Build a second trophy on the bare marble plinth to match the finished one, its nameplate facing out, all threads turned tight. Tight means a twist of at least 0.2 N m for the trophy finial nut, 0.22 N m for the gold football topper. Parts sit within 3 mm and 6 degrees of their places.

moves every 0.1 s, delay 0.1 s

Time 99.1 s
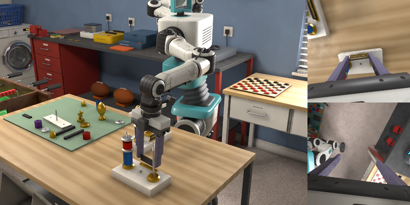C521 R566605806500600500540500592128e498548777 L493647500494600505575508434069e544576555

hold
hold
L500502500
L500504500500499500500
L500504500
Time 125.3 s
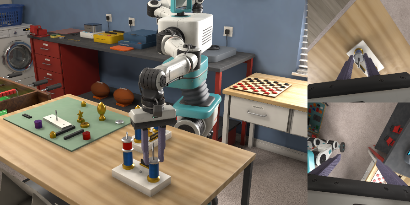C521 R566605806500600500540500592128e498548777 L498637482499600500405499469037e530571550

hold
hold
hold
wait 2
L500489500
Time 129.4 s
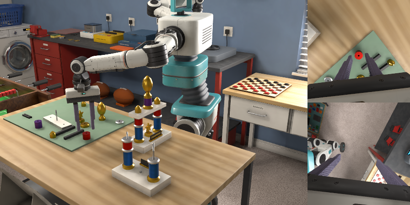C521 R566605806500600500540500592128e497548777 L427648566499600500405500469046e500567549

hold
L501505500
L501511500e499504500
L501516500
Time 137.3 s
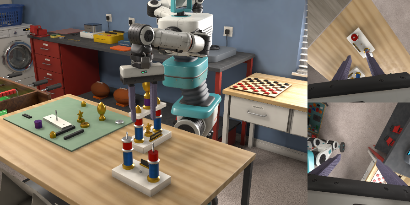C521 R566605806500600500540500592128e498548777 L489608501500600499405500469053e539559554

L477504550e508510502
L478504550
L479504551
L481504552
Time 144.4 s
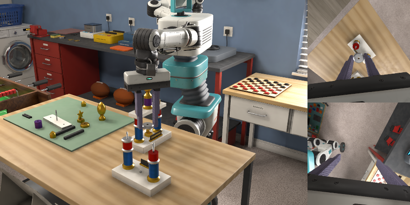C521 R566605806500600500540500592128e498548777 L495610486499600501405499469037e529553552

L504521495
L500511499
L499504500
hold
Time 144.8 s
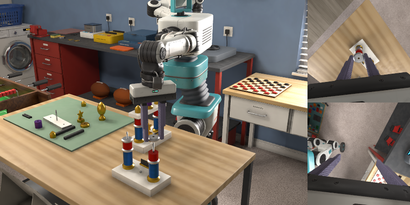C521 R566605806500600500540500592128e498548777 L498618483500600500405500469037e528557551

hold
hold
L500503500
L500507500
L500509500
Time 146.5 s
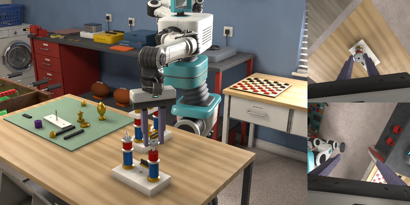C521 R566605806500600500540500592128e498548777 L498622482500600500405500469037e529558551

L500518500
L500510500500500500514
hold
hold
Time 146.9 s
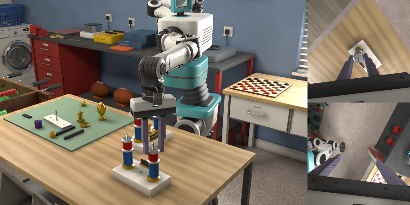C521 R566605806500600500540500592128e498548777 L498628482500600500405500469037e530562551

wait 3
L500500500
hold
hold
L500488501
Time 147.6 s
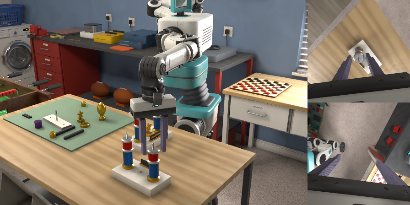C521 R566605806500600500540500592128e498548777 L498628482500600500405500469051e529562551

L498476503500501500481
L491468513500503500500e507487504
L483468525500505500500
L476480536500507500500
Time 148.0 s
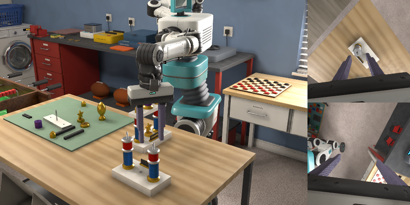C521 R566605806500600500540500592128e498548777 L495618486500600500404500472051e531558551

L471495543501509501500
L469504545501510501500
L469508545501509500500
L469508545501509500500
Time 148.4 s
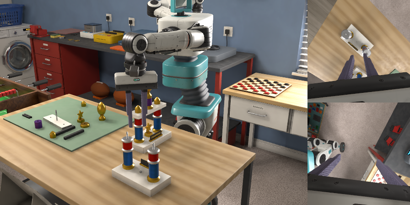C521 R566605806500600500540500592128e498548777 L483615505500600499401500485032e539554555

L468508546501510501500e500504499
L468508546502510501500e495505497
L469508545502509500500e491503496
L469507545501509500500e488503495
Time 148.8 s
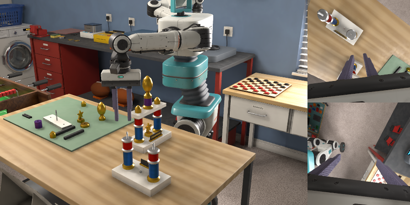C521 R566605806500600500540500592128e498548777 L469619525500600500400500499032e539554555

L468507545501510501500
L468507545501510501500
L470507545501509500500
L470507545501509500500
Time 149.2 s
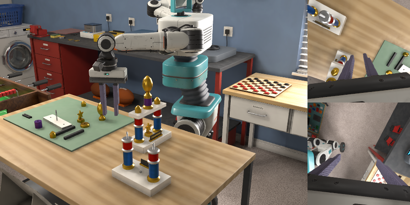C521 R566605806500600500540500592128e498548777 L456622544500600500401500514032e532555552

L469507545501509500500
L469507545500510500500e465508494
L469507544500510501500e464512495
L469507544501509501500
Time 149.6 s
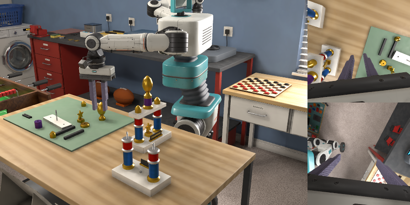C521 R566605806500600500540500592128e498548777 L442625564500600499404501528032e518556550

L469507545501509500500
L470507545500509500500
L470507544500509501500
L469507544501510501500
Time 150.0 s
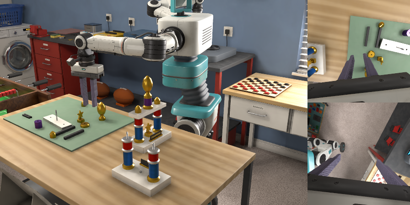C521 R566605806500600500540500592128e498548777 L429628584500600500409500541032e498561550

L469508544501510500500
L470511543500509500500
L473514540500508501500
L482519527500505501500
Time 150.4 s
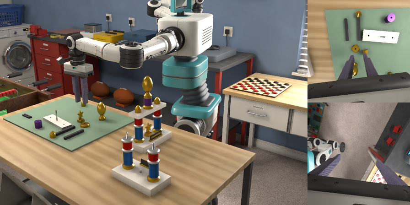C521 R566605806500600500540500592128e498548777 L416632603501600500416501554032e477570556

L492522512500503501500
L498515503
L500505500
hold
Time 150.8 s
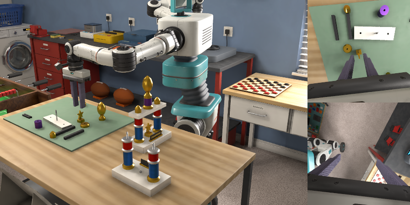C521 R566605806500600500540500592128e498548777 L412639608500600500418500557032e470574561

hold
L500507499501501500500
L500515499501502500500
L500524500
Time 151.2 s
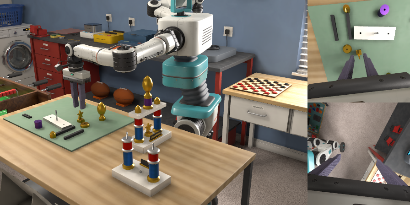C521 R566605806500600500540500592128e498548777 L412642608500600501419499558032e471574560

L500530500
L500530500
L500525500
L501517500
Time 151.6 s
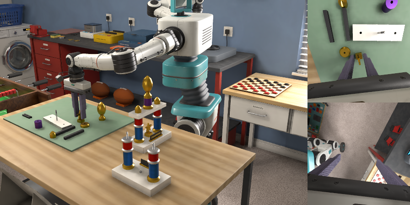C521 R566605806500600500540500592128e498548777 L412654608500600501419500559032e470575561

L500510500
hold
hold
L500500500500501500468
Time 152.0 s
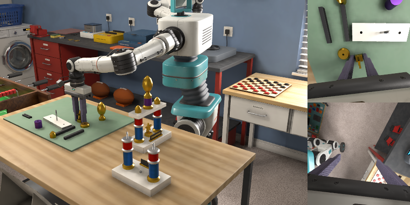C521 R566605806500600500540500592128e498548777 L412658608500600501419499559032e470576561

hold
hold
hold
hold
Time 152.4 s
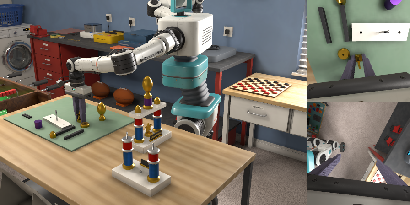C521 R566605806500600500540500592128e498548777 L412658608500600501419499559024e470576561

hold
L500489500
L501476499500499500500
L502463494500498500500
L506458486500496500500
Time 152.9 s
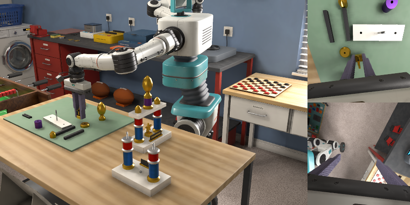C521 R566605806500600500540500592128e498548777 L413651608499600501419499559024e471575560

L511465472500491499500
L516477459500487499500
L518485453500486500500
L519489451500486500500e537484487
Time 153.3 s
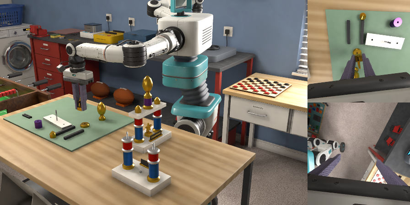C521 R566605806500600500540500592128e498548777 L418637594499600501411499546024e480568555

L519490451500485499500
L519490451500485499500
L519490451499485500500
L520490451499485500500
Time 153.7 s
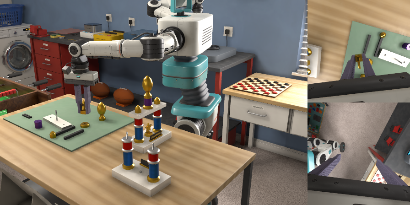C521 R566605806500600500540500592128e498548777 L426632572500600501403499525024e497561550

L521489452500485500500
L522489453500485500500
L524489454499485499500e524496500
L526489455499484499500
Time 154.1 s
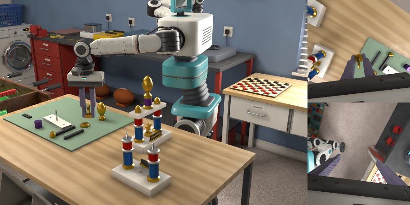C521 R566605806500600500540500592128e498548777 L436628551499600501400499502024e510556550

L528489456500484500500
L530489457500484500500
L531489458499484500500
L533489459499484500500
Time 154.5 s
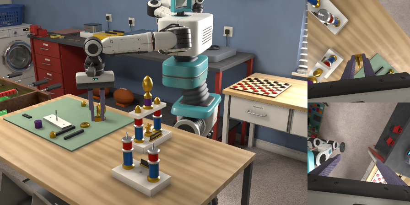C521 R566605806500600500540500592128e498548777 L448623532499600501403499477024e520553550

L534488461500483500500e517496504
L535488462500483500500e515500503
L537489463500483499500
L538489463499483499500
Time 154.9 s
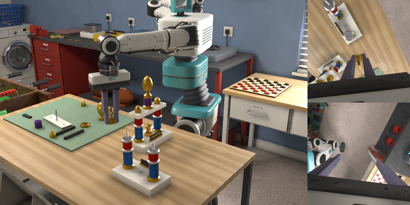C521 R566605806500600500540500592128e498548777 L463618514498600501412499453024e528552552

L538488464499484499500
L537490465499484500500
L535500466499484500500
L531513470500486500500
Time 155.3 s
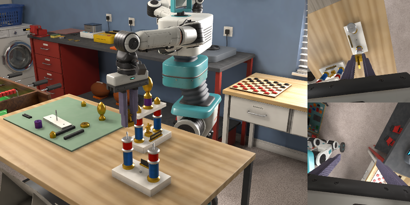C521 R566605806500600500540500592128e498548777 L480613499499600500426499433024e532550553

L519532481500491499500
L507547492e503522497
L501553499e504524497
L499552501e503524498
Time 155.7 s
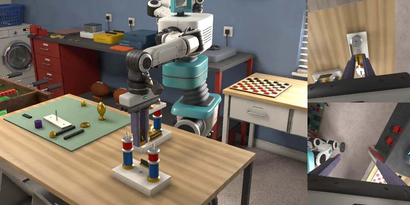C521 R566605806500600500540500592128e498548777 L487629492499600500434500425024e532557552

L499544500
L499534500
L500521500
L500511500
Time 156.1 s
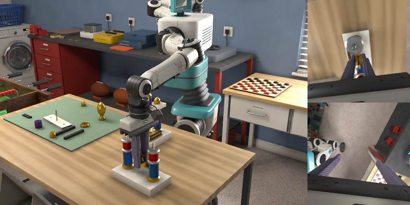C521 R566605806500600500540500592128e498548777 L487647492499600500434500425024e532565551

hold
hold
hold
L500503500
L500506500
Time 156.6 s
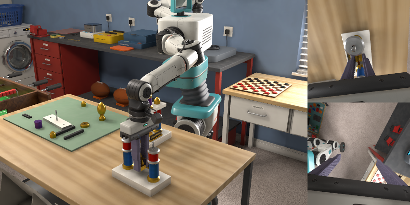C521 R566605806500600500540500592128e498548777 L487648492499600500434500425024e532567551

L499508500
L500508500
hold
hold
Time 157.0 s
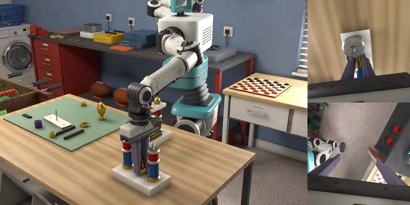C521 R566605806500600500540500592128e498548777 L487652492499600500434500425024e531568551

hold
L500501500
L500503500500500500513
hold
hold
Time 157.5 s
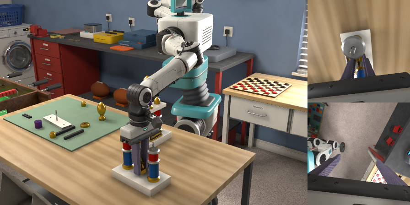C521 R566605806500600500540500592128e498548777 L487652492499600500434500425024e531568551

hold
hold
hold
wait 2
L500488500
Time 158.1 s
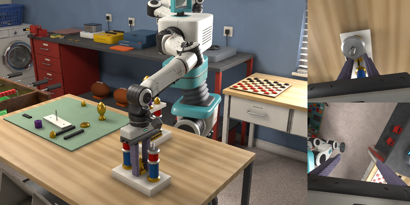C521 R566605806500600500540500592128e498548777 L487653492499600500434500425037e531568550

L500475500
L500461501
L498452502e503479503
L493449508e503478504
